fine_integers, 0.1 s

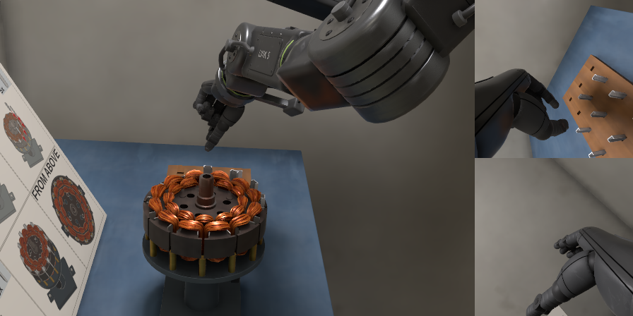R 587 -84 389, 58 81 12, 81 -59 5, 81, tips 13 -10 103, 18 89 104, 3 90 105, -11 90 102, -24 88 86. L 440 -18 124, 39 5 -92, -7 100 2, 10, tips 13 -23 104, 13 -56 105, 5 -37 62, -9 -34 55, -18 -33 50. Base. Camera 363 899 572, 3 -89 -46, -100 -7 6
58720,-8437,38941,-15265,-8348,-17662,8060,1253,-1035,10329,1775,8899,10427,330,8962,10528,-1055,8990,10218,-2363,8785,8575,44000,-1758,12368,-897,27327,530,1028,1256,-2346,10436,1278,-5591,10521,520,-3678,6224,-855,-3362,5542,-1769,-3284,5002,0,0,0

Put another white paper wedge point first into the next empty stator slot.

58674,-8455,38947,-15264,-8361,-17654,8060,1252,-1034,10330,1776,8898,10428,330,8961,10529,-1056,8989,10218,-2363,8784,8576,44078,-5598,8143,-924,27258,620,1037,1233,-2321,10439,1269,-5640,10521,515,-3688,6243,-862,-3352,5541,-1818,-3301,4930,-24,-5,0
